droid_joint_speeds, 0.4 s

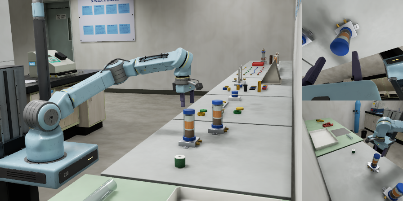R joints 109 -71 84 79 33 121 143, 545 334 190, 2 3 -100, -24 -97 -3, 72. Torso joints 527. Camera 967 -1145 498, -35 92 -18, 93 36 -3

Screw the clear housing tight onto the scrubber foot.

[-0.34, 0.11, -0.35, 0.63, 0.38, -0.28, -0.18, 0.01, 0.000]
